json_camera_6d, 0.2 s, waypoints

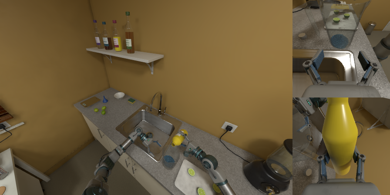R 240 285 715, -55 -40 73, 22 -92 -33, 58. L 91 429 777, 73 63 -26, -62 45 -65, 96. Base. Camera 1754, 0 -82 -57
{"right": {"position": [0.240, 0.285, 0.715], "rotation": [-0.802, 0.019, -0.597, 0.224, -0.918, -0.328], "gripper": 0.058}, "left": {"position": [0.091, 0.429, 0.777], "rotation": [0.292, -0.632, -0.718, -0.616, 0.450, -0.647], "gripper": 0.096}, "base": [0.000, 0.000, 0.000]}

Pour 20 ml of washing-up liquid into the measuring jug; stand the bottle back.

{"right": {"position": [0.240, 0.284, 0.715], "rotation": [-0.803, 0.023, -0.596, 0.220, -0.918, -0.331], "gripper": 0.044}, "left": {"position": [0.091, 0.429, 0.776], "rotation": [0.291, -0.632, -0.718, -0.616, 0.450, -0.646], "gripper": 0.096}, "base": [0.000, 0.000, 0.000]}
